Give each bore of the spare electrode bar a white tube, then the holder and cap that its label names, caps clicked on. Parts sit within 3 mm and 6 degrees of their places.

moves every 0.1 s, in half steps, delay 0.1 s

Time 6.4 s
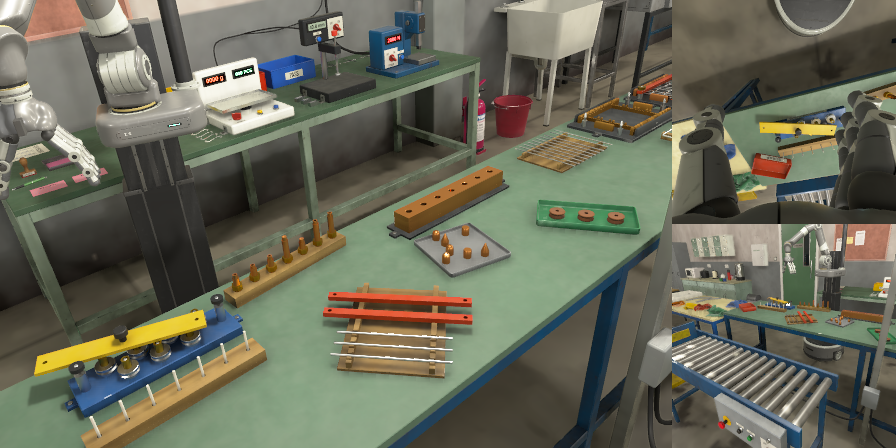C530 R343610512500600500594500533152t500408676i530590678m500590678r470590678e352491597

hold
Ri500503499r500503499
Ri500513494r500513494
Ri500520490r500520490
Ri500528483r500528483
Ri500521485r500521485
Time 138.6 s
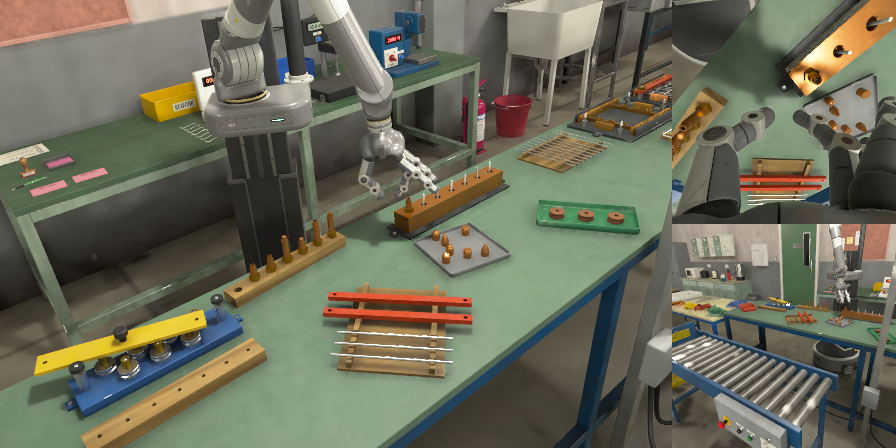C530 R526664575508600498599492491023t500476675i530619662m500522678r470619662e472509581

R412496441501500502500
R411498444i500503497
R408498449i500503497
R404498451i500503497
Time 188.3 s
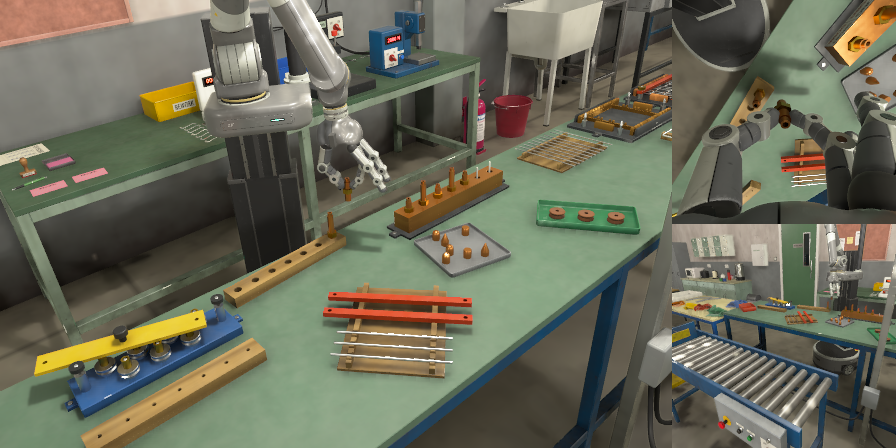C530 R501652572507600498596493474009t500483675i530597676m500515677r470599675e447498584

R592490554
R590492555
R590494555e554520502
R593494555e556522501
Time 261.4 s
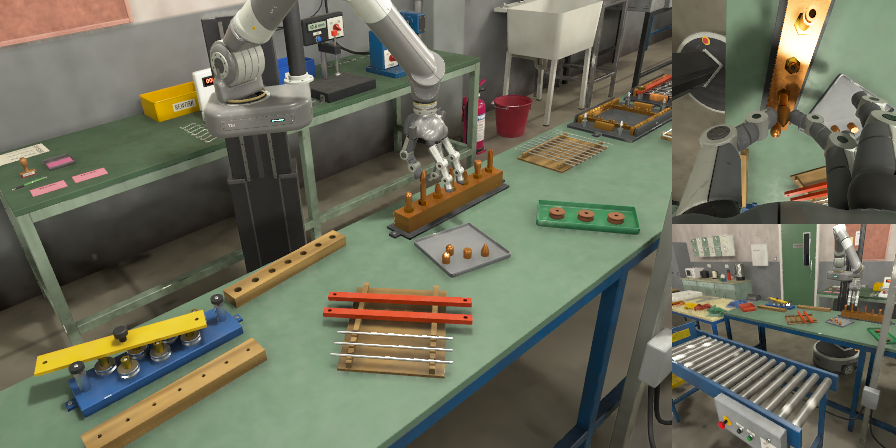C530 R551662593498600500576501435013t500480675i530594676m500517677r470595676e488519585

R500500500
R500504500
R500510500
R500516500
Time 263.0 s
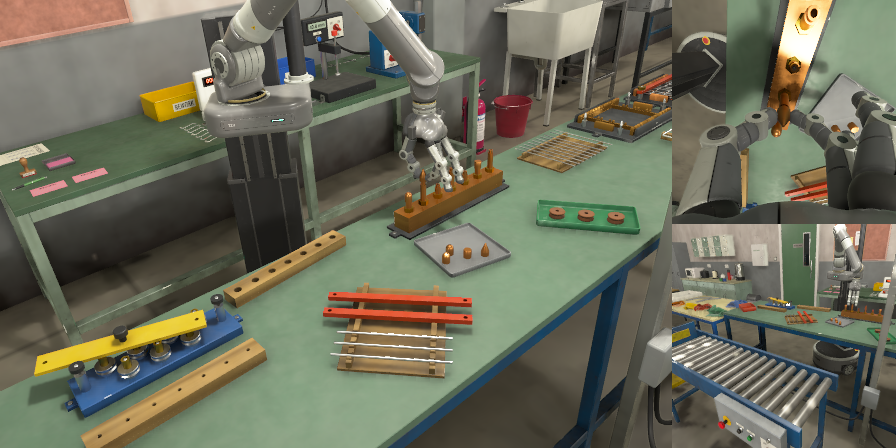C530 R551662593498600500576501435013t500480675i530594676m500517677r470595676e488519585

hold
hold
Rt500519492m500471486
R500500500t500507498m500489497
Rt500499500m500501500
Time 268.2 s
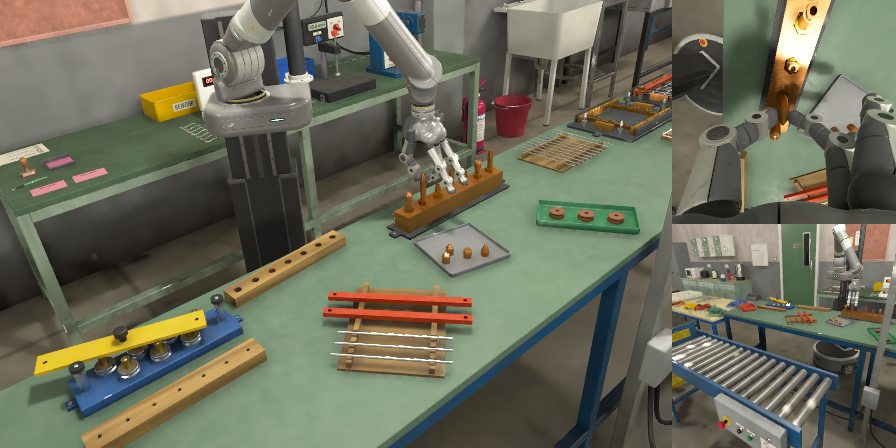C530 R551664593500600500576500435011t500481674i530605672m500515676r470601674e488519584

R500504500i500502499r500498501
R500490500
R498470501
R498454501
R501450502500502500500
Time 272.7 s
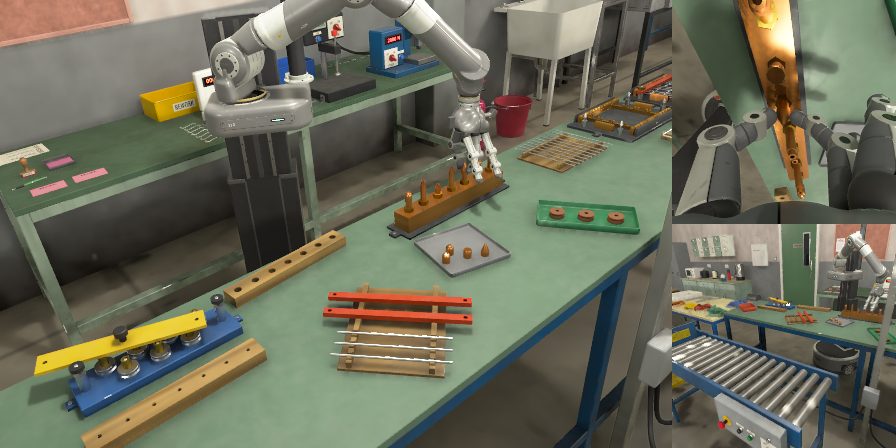C530 R585670620498600496542497409014t500479674i530614666m500517676r470611668e514538606

R500496500505500496500t500522490i500492506m500469483r500493505
R500500500t500522490i500492506
Ri500493505m500471484r500492505
R500502500i500493505r500492505
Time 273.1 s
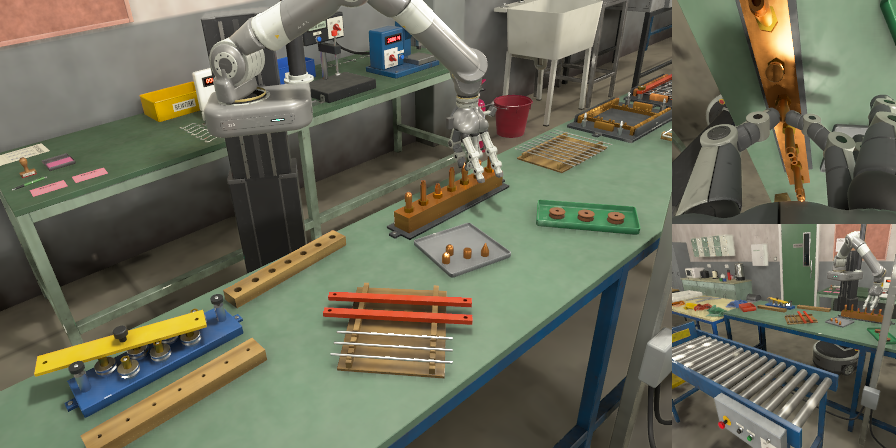C530 R585669620500600499542499409005t500483674i530613667m500511674r470611668e511537602

R500504500i500492505m500470484r500492505
R498504501i500495503r500493504
R498512501
R500520500i500497501
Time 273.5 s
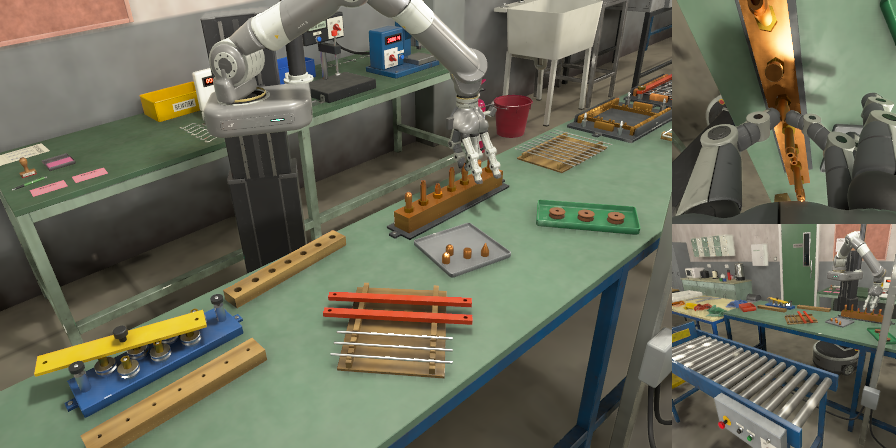C530 R585669620501600499542499409005t500483674i530605672m500512675r470601674e511537602

R498528501501500502500i500496502r500497501
R498534501
R498534501t500520491i500495502m500469484r500497501
Rr500497501
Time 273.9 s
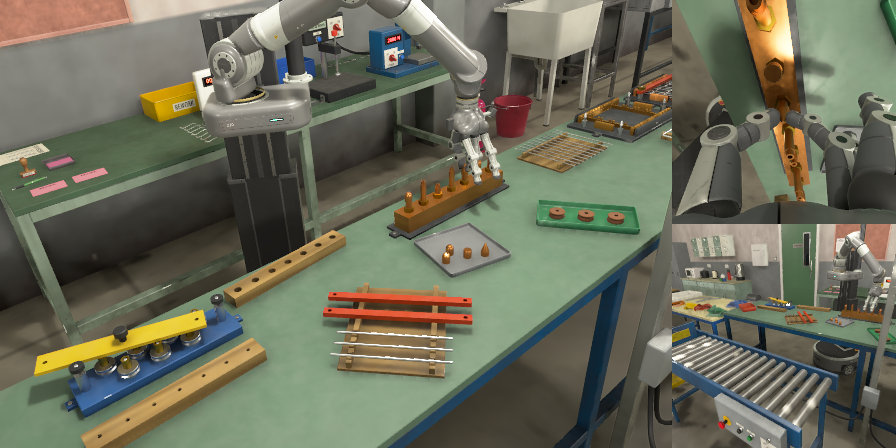C530 R585670619501600500541499409005t500483673i530601673m500512674r470597675e512537602

hold
Ri500497501
R498532501
R498522501
R498512501t500516494m500476489
R498506501t500505498m500491497
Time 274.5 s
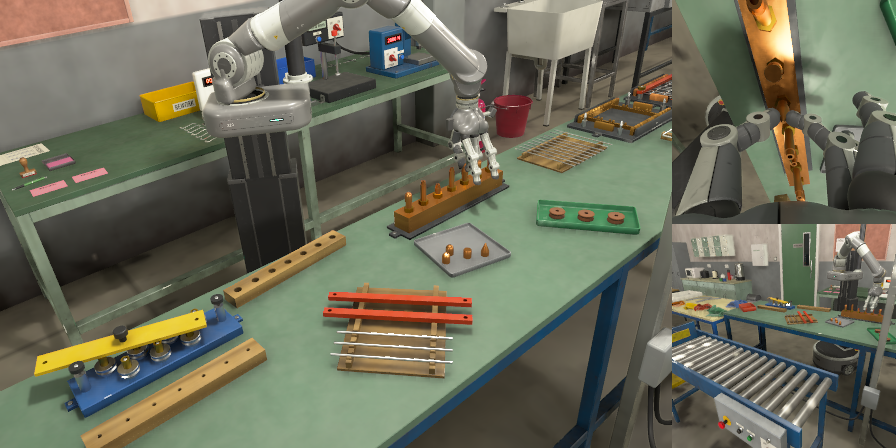C530 R585670619501600499542499409005t500483673i530595676m500512674r470595676e512537602

R498500501t500499500i500501500m500501500
Rt500498500m500502500
R500498500t500497500m500503500
R500482500t500497500
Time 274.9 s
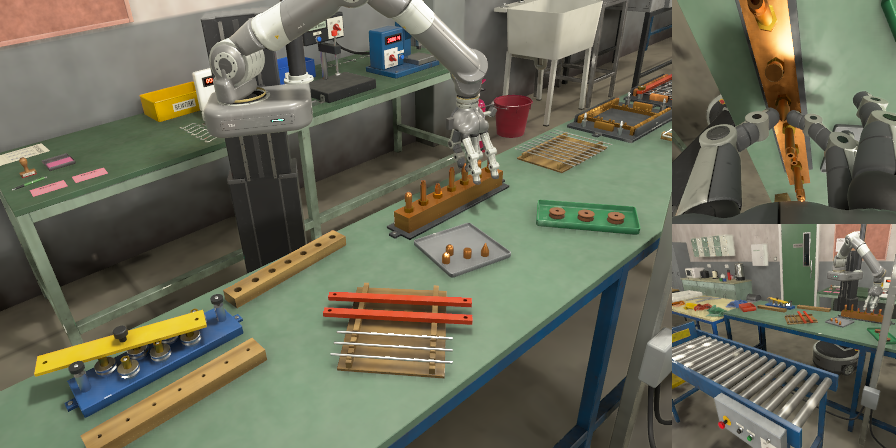C530 R585670620500600500542500409009t500481674i530596676m500514675r470595676e511537602

R500464500m500502500
R499452498t500497500i500511494m500505501r500513494
R496450491t500496501i500517490m500507502r500520489
R488466464t500496502i500519489r500519489
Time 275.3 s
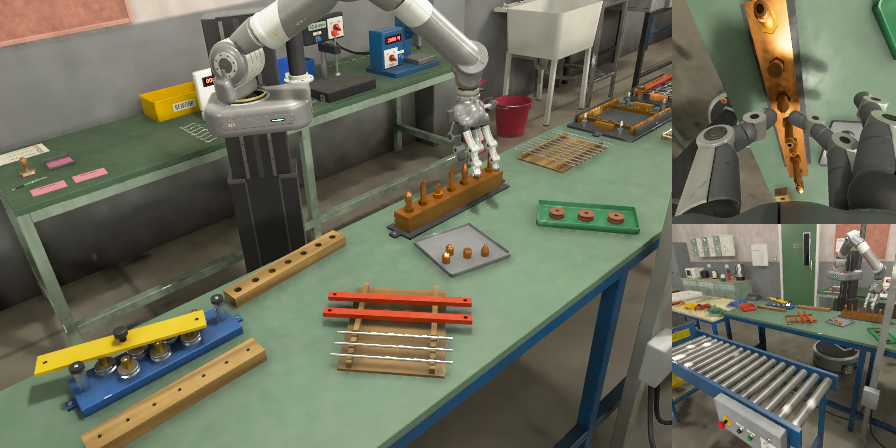C530 R585663620500600500542500409015t500478674i530598675m500517675r470597675e509533602

R478486437t500496502i500517488m500505502r500514490
R473502416i500511491r500511491
R470516405i500505496r500508493e475500446
R469524401i500505496r500506495e477508442
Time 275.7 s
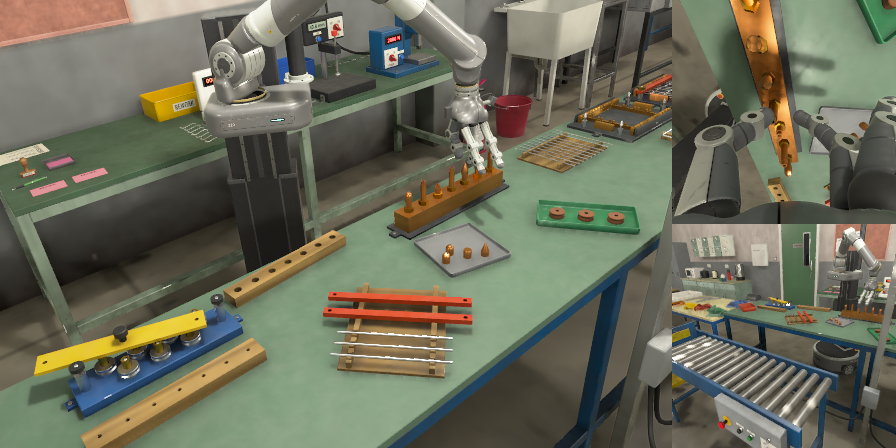C530 R581658607500600500542500409026t500474676i530619662m500523678r470619662e504528596

R469526404
R467530405i500504496
R468532407
R470534405i500502498
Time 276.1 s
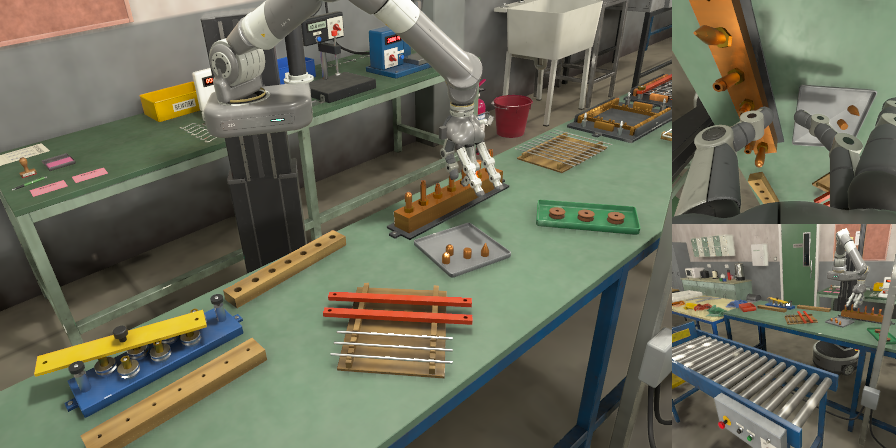C530 R574664585500600500542500409026t500474676i530623659m500524678r470625657e499531584

R470536405
R469538408
R471540410
R474542415
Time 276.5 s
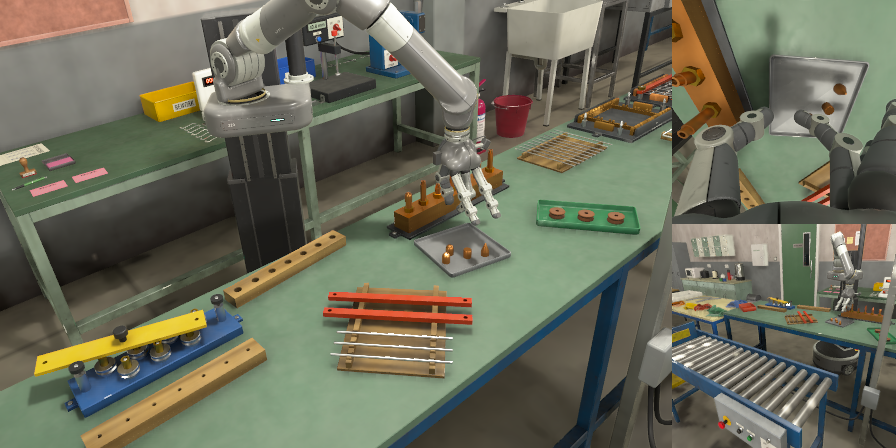C530 R568671567500600500542500409027t500474676i530625657m500524678r470625657e495536574

R476544423e485540456
R484538447
R489528471
R494514489
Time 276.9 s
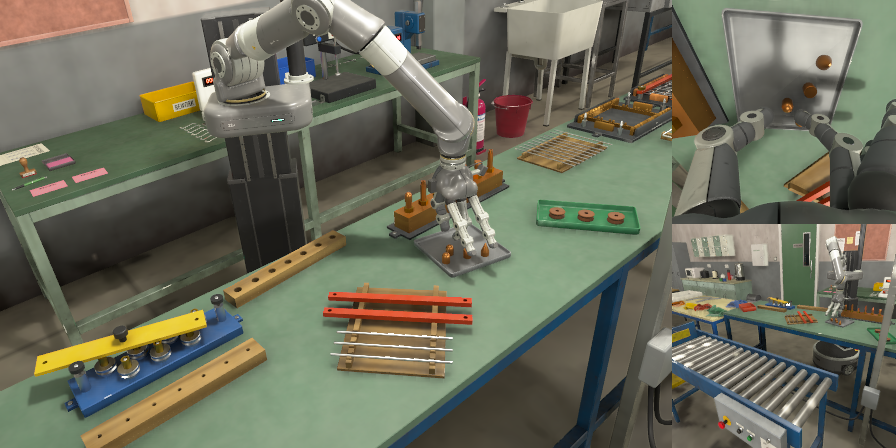C530 R562681549500600500541501409027t500474676i530625657m500524678r470625657e492545565

hold
hold
R501518502
R501536502t500504500m500497500
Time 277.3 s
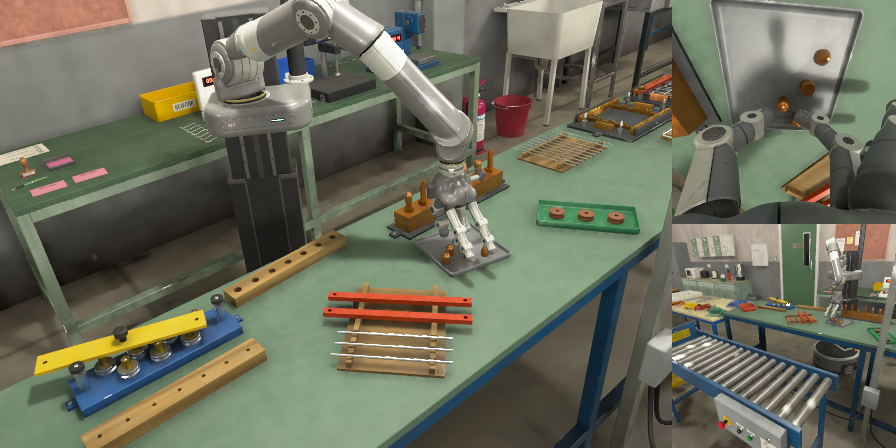C530 R561684547500600500542500409027t500474676i530625657m500524678r470625657e492546564

R501542502t500505500m500496500
R500536500m500496500
R500520500t500505500m500496500
R500506500t500505500m500496500
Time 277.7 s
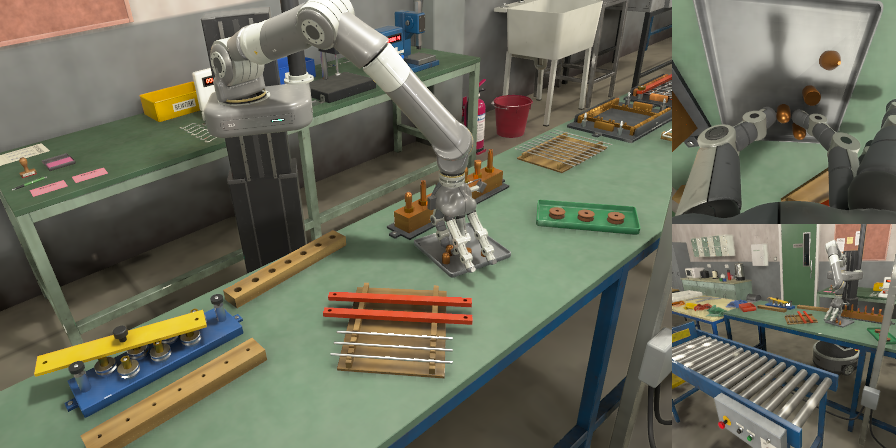C530 R562692547500600500542500409020t500478676i530625657m500521678r470625657e495552564

Rt500501500m500499500
Rt500509496i500496503m500485494r500498502
Rt500518492i500493506m500471486r500494505
Rt500525488i500493506m500462479r500491508
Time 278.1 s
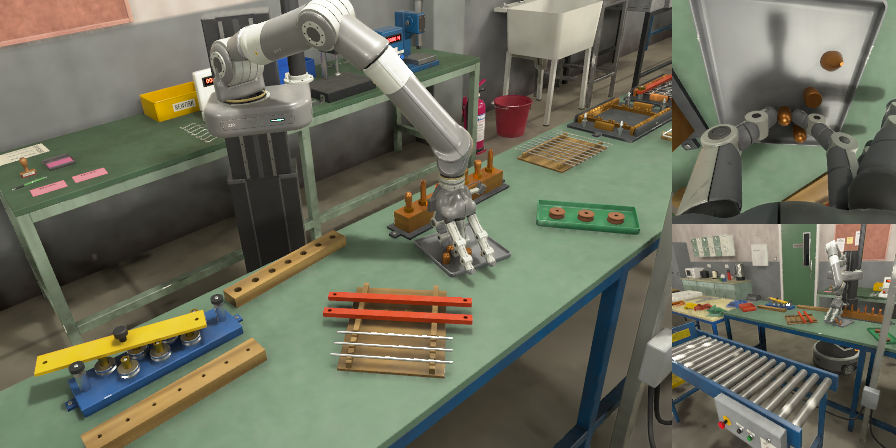C530 R562693547500600500542500409016t500480676i530624658m500519678r470624657e495552564

R500496500i500492506m500463480r500492507
R500480500i500492506m500463480r500492506
R499462506i500492506r500492506
R498446531500506500500i500492505
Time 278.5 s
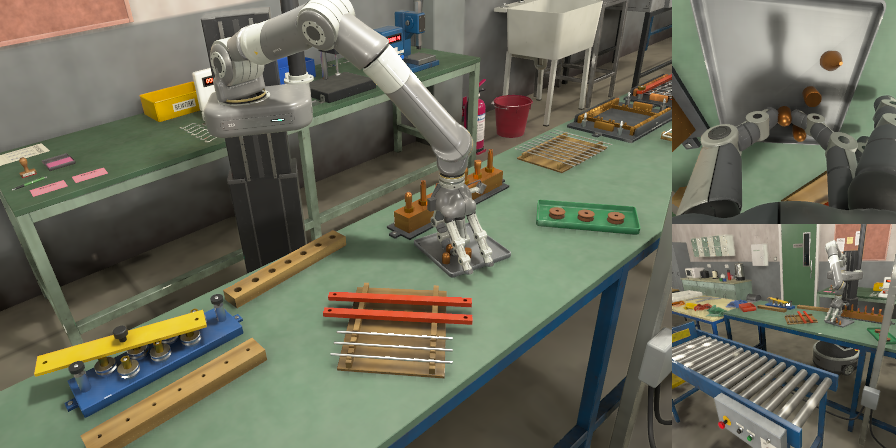C530 R562691547500600500542500409013t500481675i530614665m500518677r470614666e495551564

R498436558500510500500i500492505r500498501
R499438580497516500500i500492505
R499444593497522500500i500492505
R497452597498522501500i500493504r500497502
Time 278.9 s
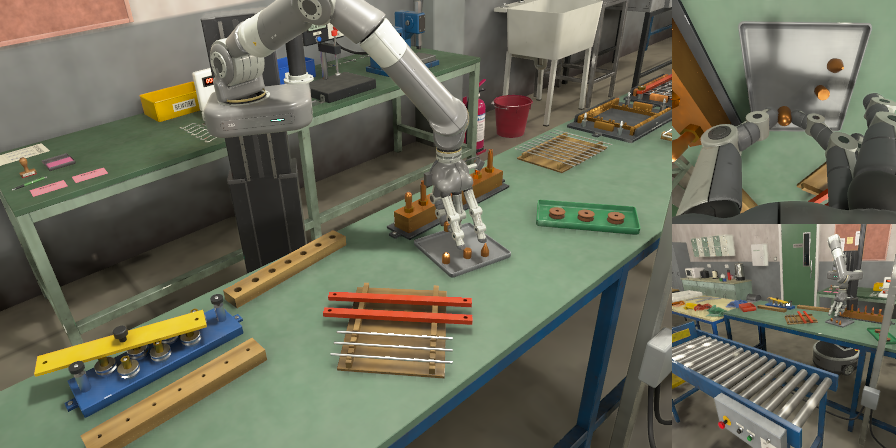C530 R562678558501600499534499406013t500481675i530605671m500518677r470608670e494538571

R498456598498524501500i500496502r500495503e504450556
R498458601498524501500
R498462601500522500500i500498501r500498501
R498468598500522500500r500498501
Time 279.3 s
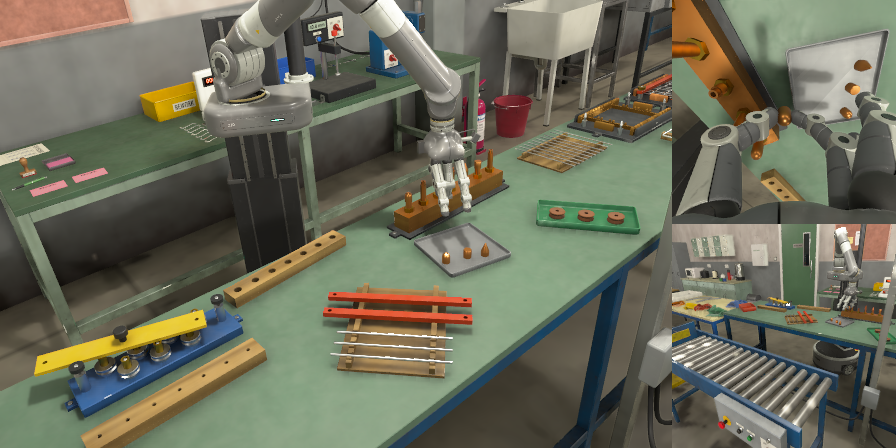C530 R561668580501600497516497401013t500481675i530598675m500518677r470604673e495525585

R499474590498522501500
R500484567498516501500
R499496546500508500500i500499500r500498501
R500500520
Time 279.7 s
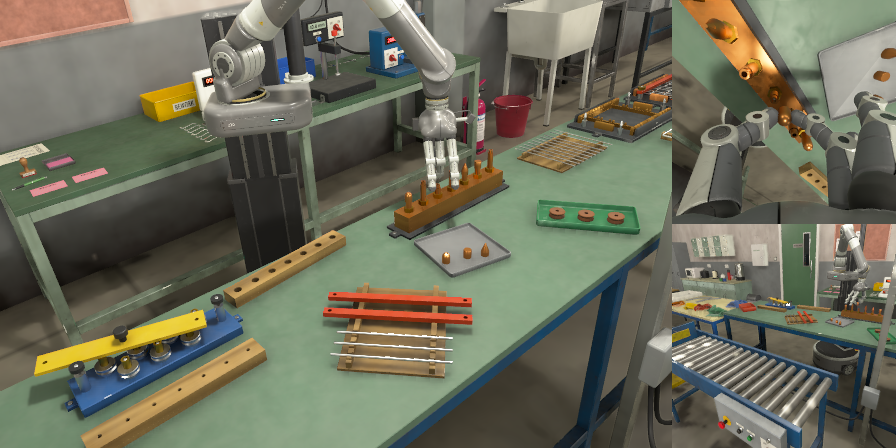C530 R561662600500600495501495400013t500481675i530597676m500518677r470602673e496519598

hold
R500500500501500502500i500498500r500498501
hold
hold
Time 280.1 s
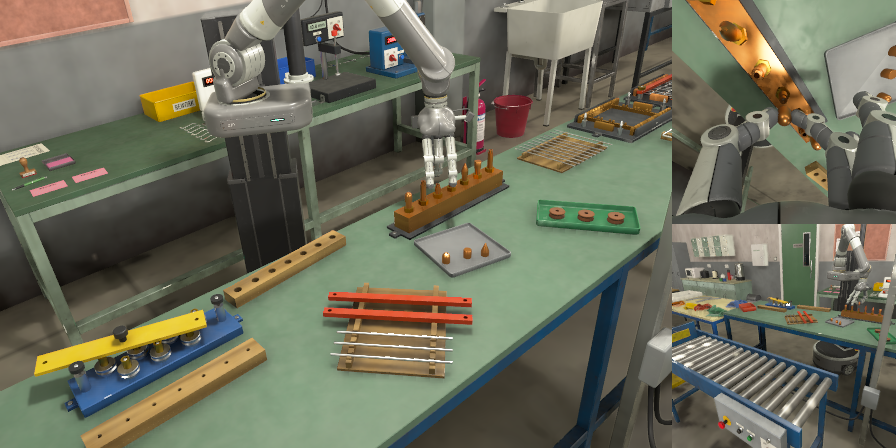C530 R561662602500600496499496400013t500481675i530595676m500518677r470600674e497518600

R500504500
R500510500
R500514500502500499500
R500514500
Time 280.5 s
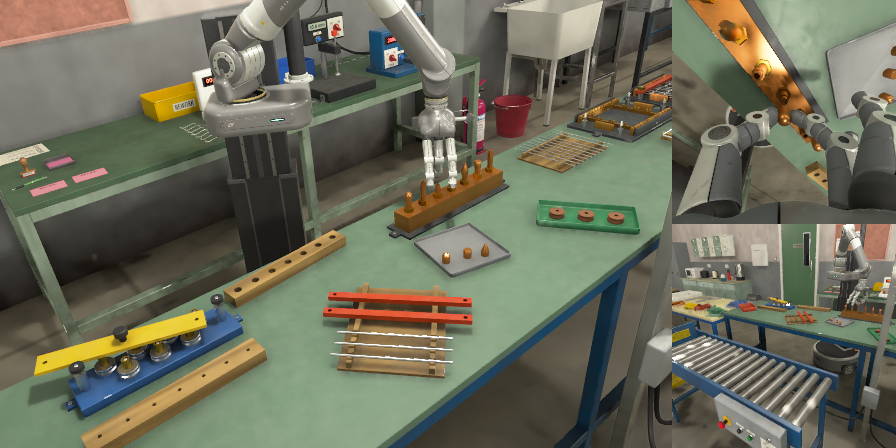C530 R561664602499600496499496400013t500481675i530594676m500518677r470599675e498519599

R504514499
R511512502
R508514501
R502516499
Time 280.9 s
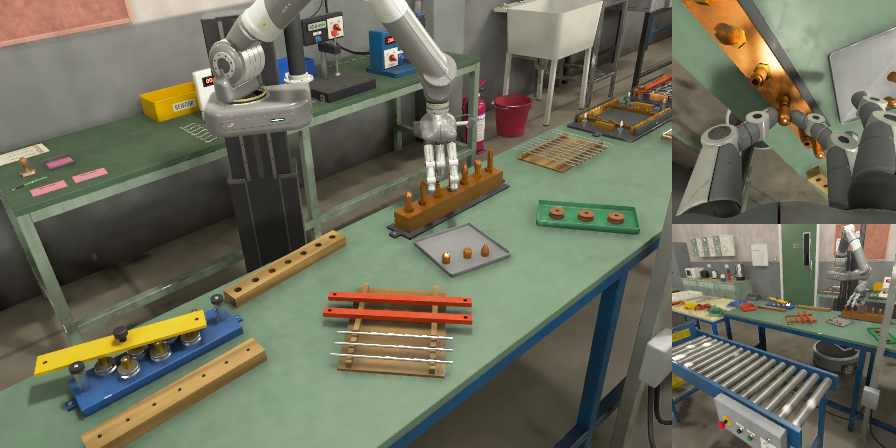C530 R563667603500600497499497400013t500481675i530594676m500518677r470599675e500522599

R499518498
R499516498500500500500
R500510500
hold
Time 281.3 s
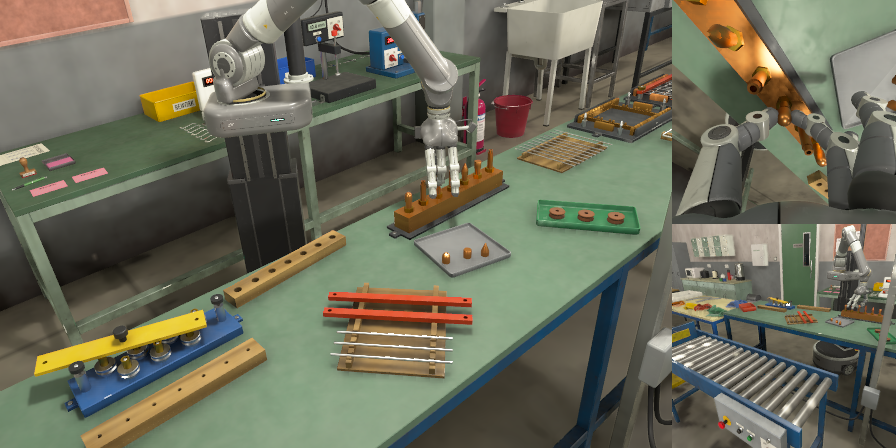C530 R563670602500600497499497400013t500481675i530594676m500518677r470599675e501524599

hold
R497498500
R497488500
hold
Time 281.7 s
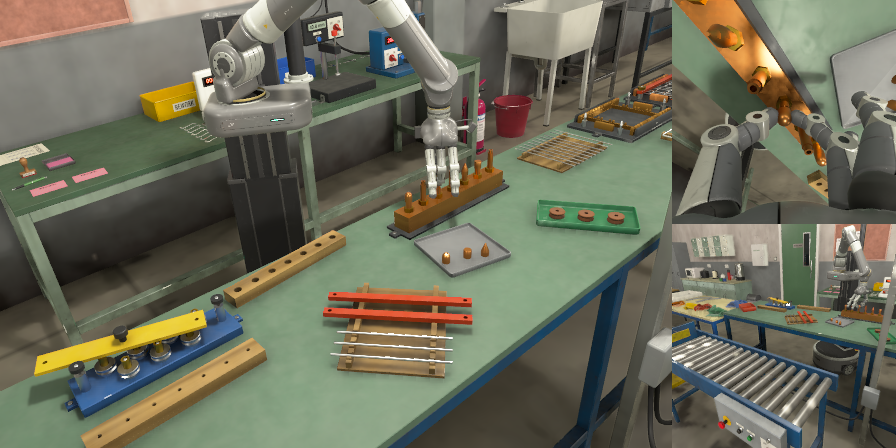C530 R563670602500600497499497400013t500481675i530594676m500518677r470599675e501524599

R497494500
hold
R500502500
R500512500
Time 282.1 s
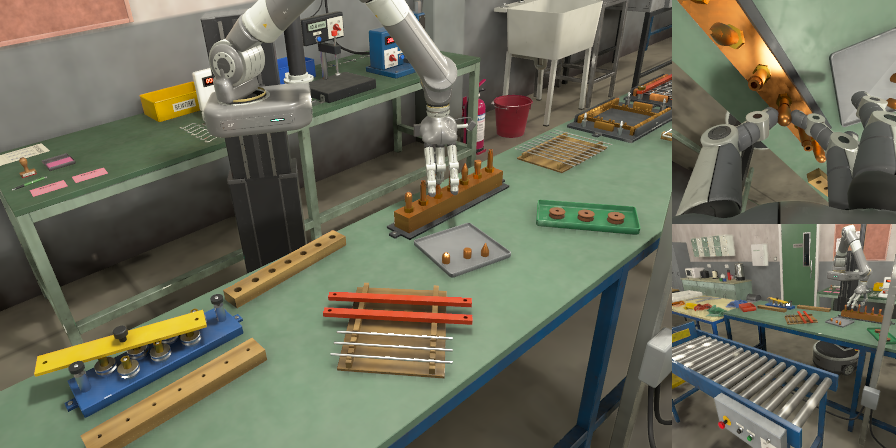C530 R562668602500600497499497400013t500481675i530594676m500518677r470599675e500523599

R500516500
R500510500
hold
hold
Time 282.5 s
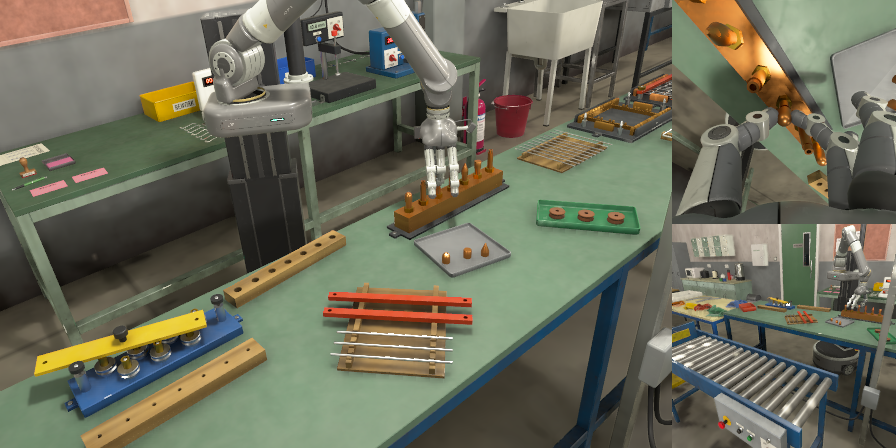C530 R563670602500600497499497400013t500481675i530594676m500517677r470599675e501524599

R500498500
R500488500
R500488500
R501494502
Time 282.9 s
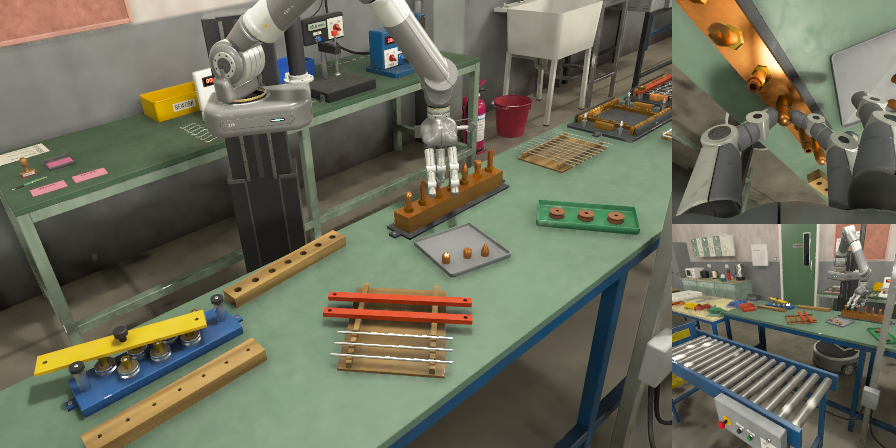C530 R563669602500600497499497400013t500481675i530594676m500517677r470599675e501523599

hold
R500504500
R500512500
R498516501
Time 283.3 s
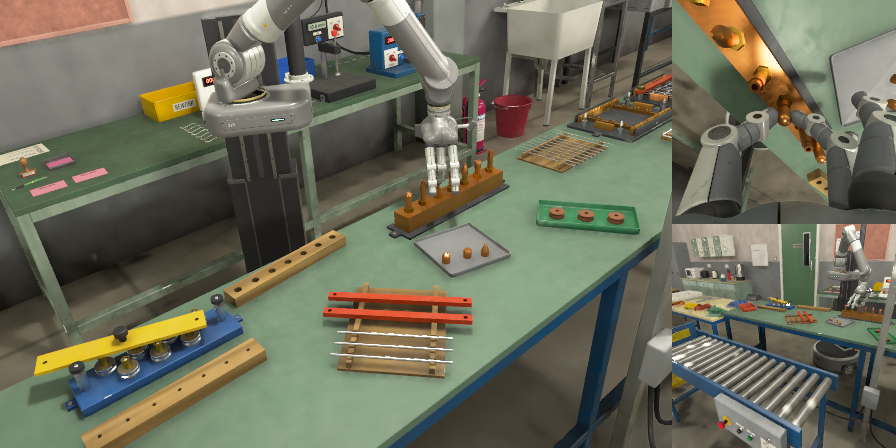C530 R563668603500600497499497400013t500481675i530594676m500517677r470599675e501523599

R500510500
hold
hold
R498498501
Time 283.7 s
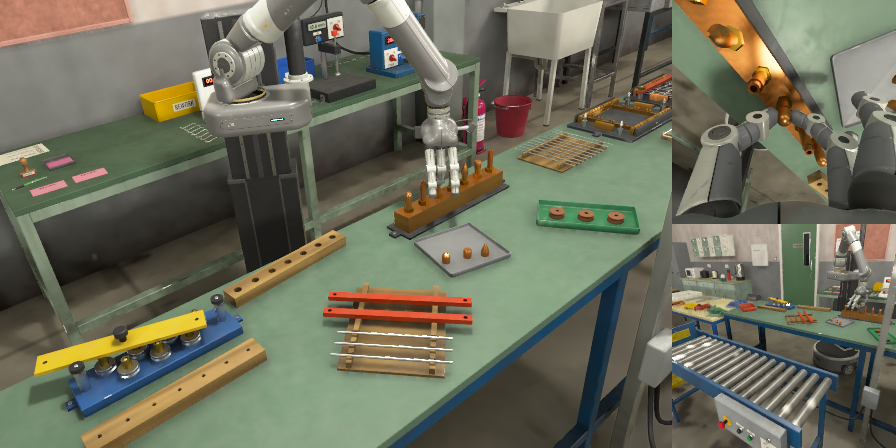C530 R563670603500600497499497400013t500481675i530594676m500517677r470599675e502524599

R497488500
R492484499
R486482501
R490482500e487488492
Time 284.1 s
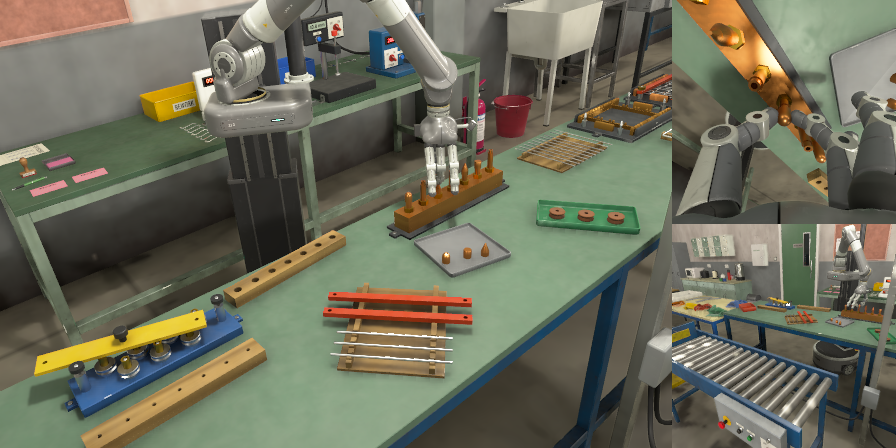C530 R562668602500600497499497400013t500481675i530594676m500517677r470599675e500522599

R499480498
R502480499
R501482502
R500488500
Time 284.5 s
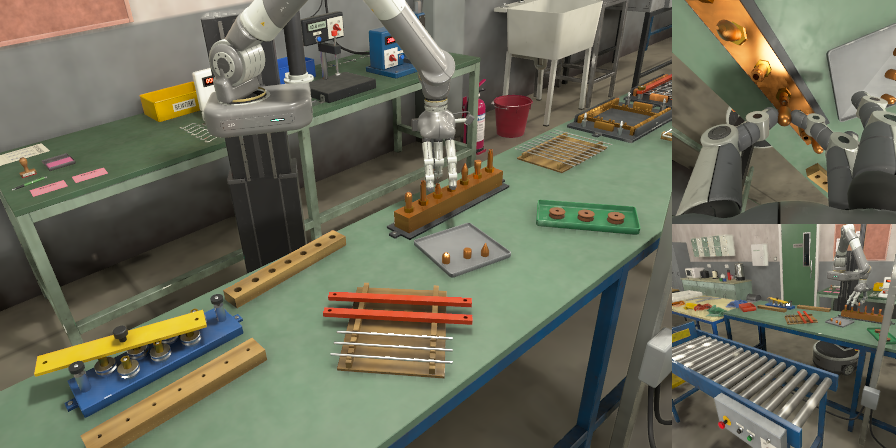C530 R561664602500600497499497400013t500481675i530594676m500517677r470599675e497519599

hold
hold
hold
R500506500501500502500
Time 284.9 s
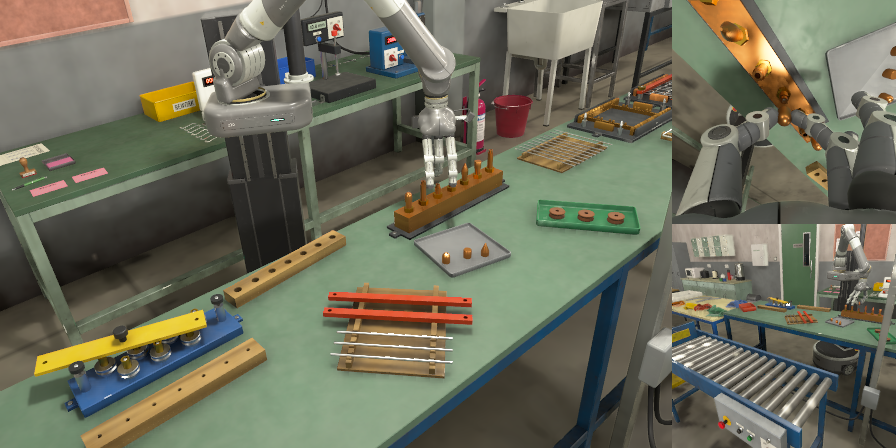C530 R561662602500600497499497400013t500481675i530594676m500517677r470599675e497519599

R500512500503500500500
R500514497503500500500
R500512497503500500500
R504512499
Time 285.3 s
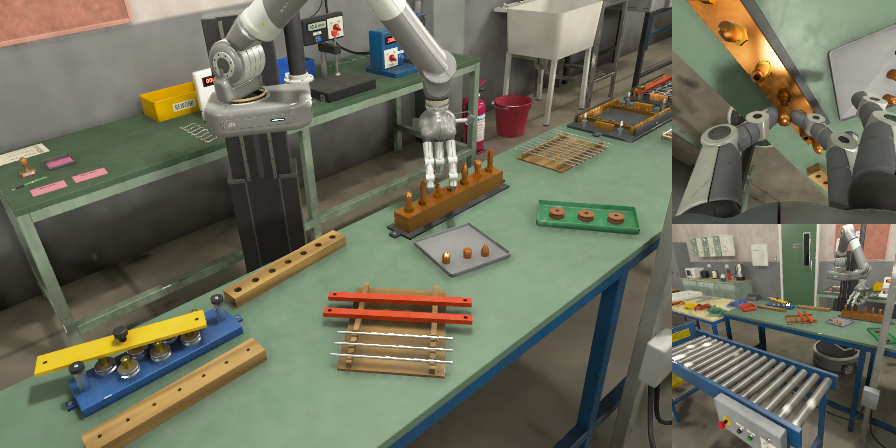C530 R561665602499600498499498400013t500481675i530594676m500517677r470599675e498520597

R510512500
R508516501
R503518500
R497516500
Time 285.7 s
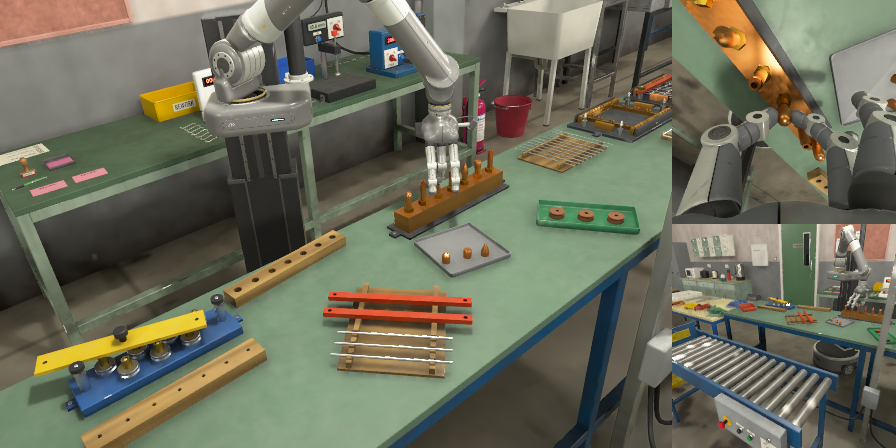C530 R563668602499600499499499400013t500481675i530594676m500517677r470599675e500523596

R497516500
hold
R498508501
hold
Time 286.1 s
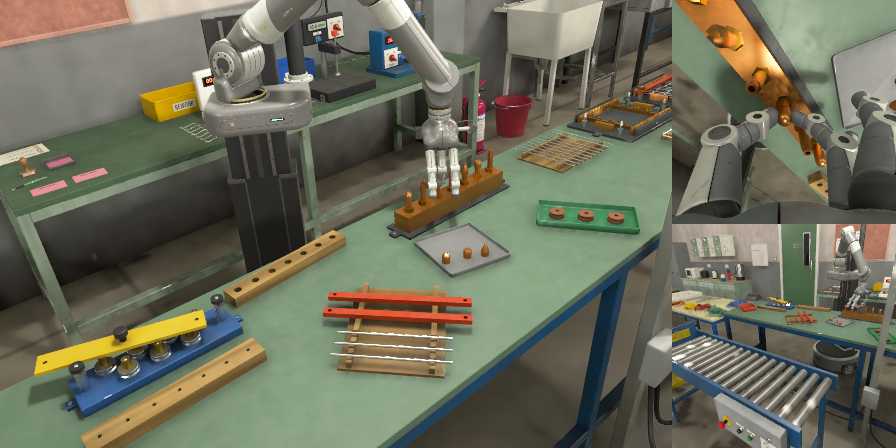C530 R563670602499600499499499400013t500482675i530594676m500518677r470599675e501525596

hold
R497496500
R497488500
R498488501
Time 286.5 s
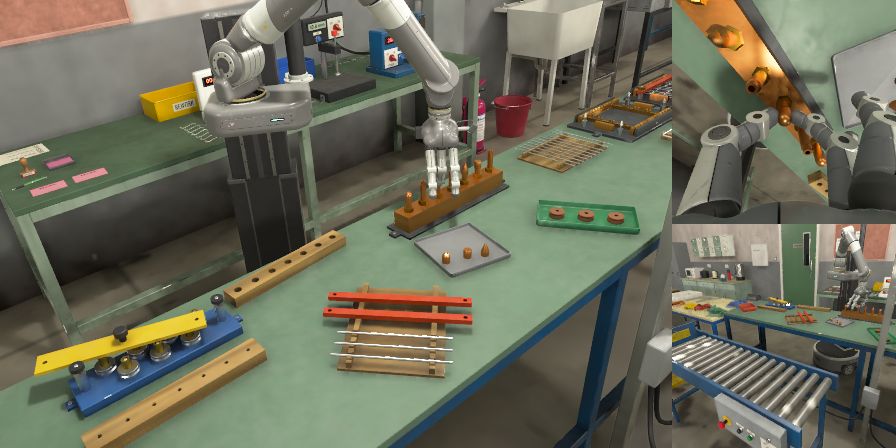C530 R563670602499600499499499400013t500482675i530594676m500518677r470599675e501524597

hold
R498500501
R500504500
R499512498
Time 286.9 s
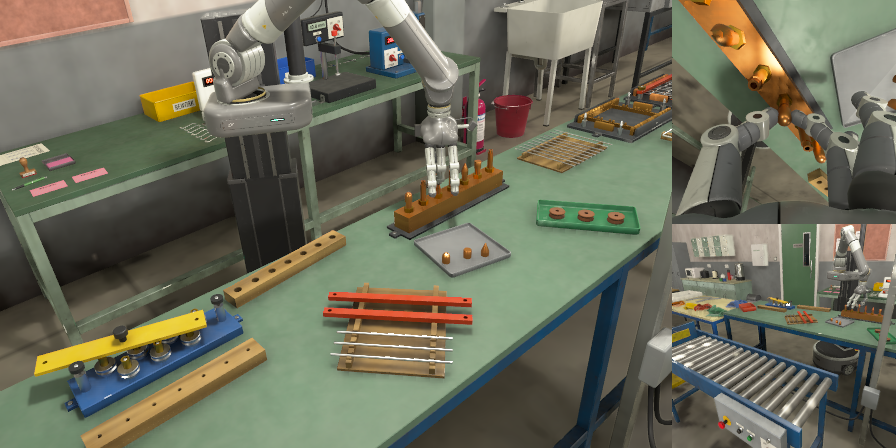C530 R563668602499600499499499400013t500482675i530594676m500518677r470599675e500523597

R499516498
R500512500
hold
hold
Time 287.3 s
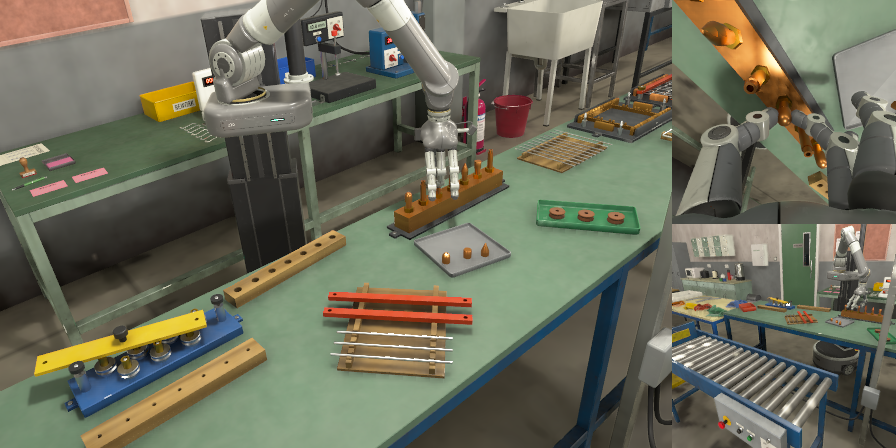C530 R563671602499600499499499400013t500482675i530594676m500518677r470599675e501525596

hold
Rt500512495m500480492
Rt500501500m500499500
Rt500498500m500501500
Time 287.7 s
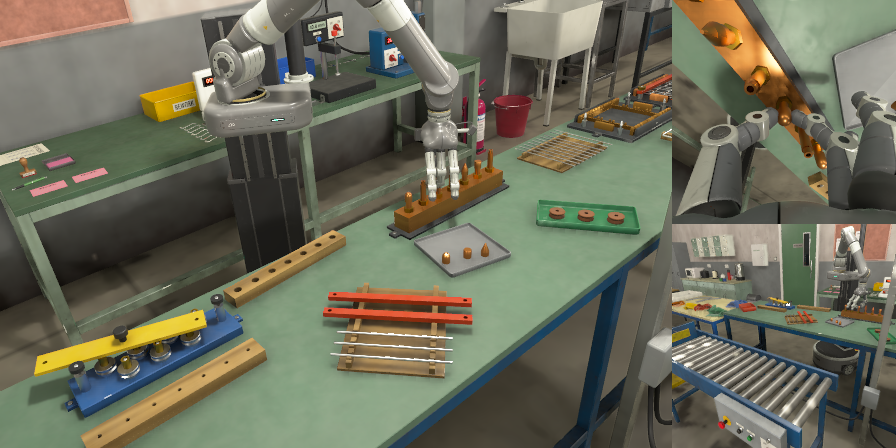C530 R563671602499600499499499400014t500481675i530594676m500518677r470599675e501525597

Rt500497500m500502500
Rm500502499
Rt500498499i500502499r500502499
Rt500498500i500504498r500503498
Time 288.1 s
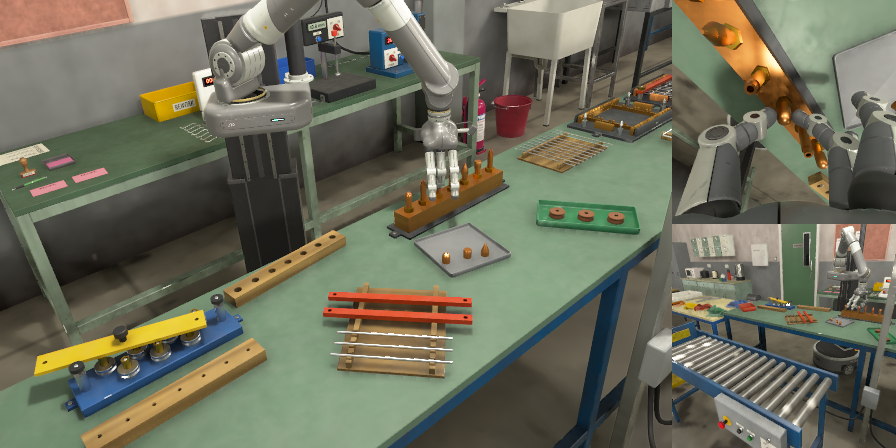C530 R563671602499600499499499400020t500478675i530594676m500521677r470600675e501525597

Rt500498500i500514493m500501500r500514491
Rt500498501i500522488m500501501r500518488
Rt500498501i500520488m500501501r500516489
Ri500514490m500501501r500512491
R500496500502500499500i500509493r500507494
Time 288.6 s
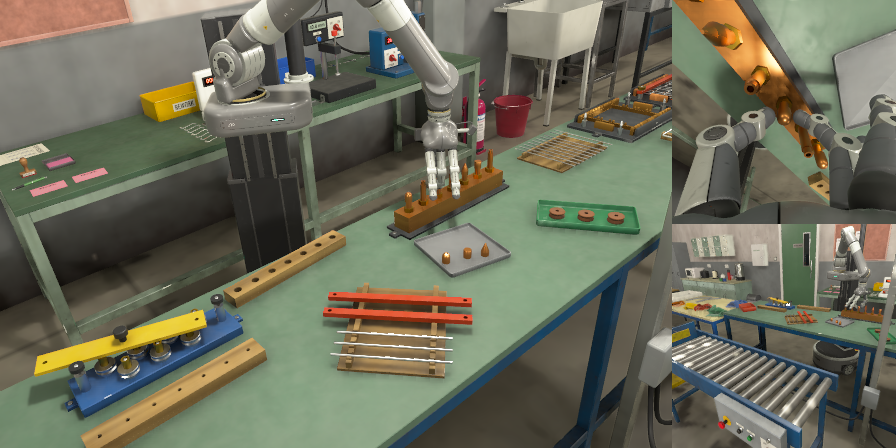C530 R563671602499600499499499400023t500476675i530615665m500523678r470616664e501525597

R500484500t500499500i500506495r500505496
R497470500502500499500
R497464500t500505500i500502498m500495500r500502498
R499468498t500505500
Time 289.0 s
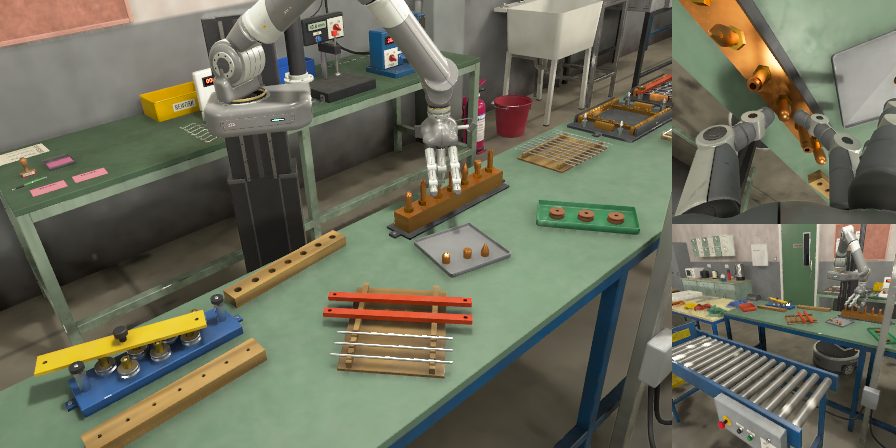C530 R563668602500600500499500400025t500475676i530624658m500523678r470624657e499523596

R499482498m500495500
R502494499t500505500m500495500
Rt500505500m500495500
R500502500t500505500m500495500
